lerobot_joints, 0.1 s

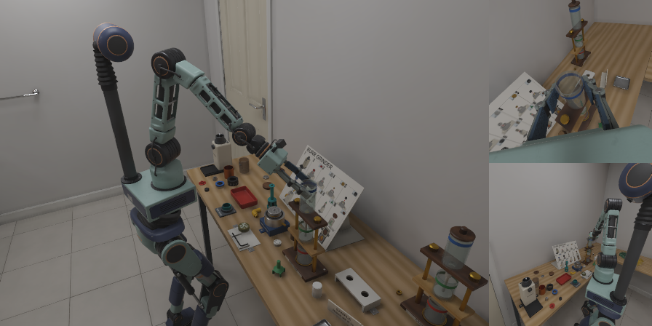R joints 64 10 0 125 -6 -9 5, 294 -531 1123, 37 -72 -59, -89 -46 1, 54. Torso joints 388. Base. Camera -437 -1153 1737, 53 70 -47, 78 -62 -5
{"j1.pos": 64.1, "j2.pos": 9.8, "j3.pos": 0.0, "j4.pos": 125.1, "j5.pos": -6.2, "j6.pos": -8.6, "j7.pos": 5.0, "grip.pos": 39, "t1.pos": 388.2, "forward.pos": 0.0, "left.pos": 0.0, "turn_left.pos": 0.0}

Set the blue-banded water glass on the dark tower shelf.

{"j1.pos": 63.5, "j2.pos": 10.8, "j3.pos": -0.5, "j4.pos": 125.5, "j5.pos": -5.7, "j6.pos": -10.0, "j7.pos": 4.5, "grip.pos": 32, "t1.pos": 388.3, "forward.pos": 0.0, "left.pos": -0.2, "turn_left.pos": 0.0}
